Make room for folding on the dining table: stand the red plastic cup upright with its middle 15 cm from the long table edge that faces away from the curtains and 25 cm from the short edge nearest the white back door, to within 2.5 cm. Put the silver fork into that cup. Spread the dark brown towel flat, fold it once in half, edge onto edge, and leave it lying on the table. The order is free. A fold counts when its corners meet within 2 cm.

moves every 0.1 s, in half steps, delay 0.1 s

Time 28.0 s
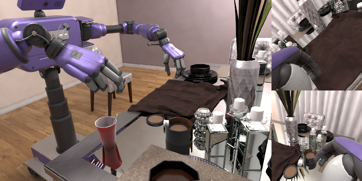C522 R463576459526588539586498449097t526521718i541646720m511643719r483570616l463569604e302549410 L564624628500600500432500573058t526461718i541376719m511376719r483430615l463432604e477537759

R529494593481492512500t500509500i500488500m500488500e611474522
R529492593479494511500t500509500i500488500m500488500e614474528
R528494595479494511500t500509500i500488500m500490500e615472534
R529498593479492511500t500509500i500490500m500495500
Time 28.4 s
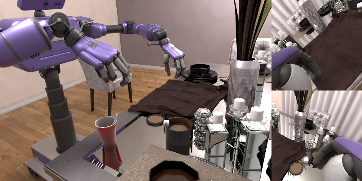C522 R469576478516595526588498453070t526532718i541630720m511627719r483570616l463569604e324541415 L564624627500600500432500573058t526461718i541376719m511376719r483430615l463432604e477537759

R530500592481492512500t500503500m500497500
R528502588482494510500t500503500m500499500
R526508584483494508500t500501500i500499500m500499500
R526518580484494507500t500505499i500497499m500498499r500500497l501500498e587486554
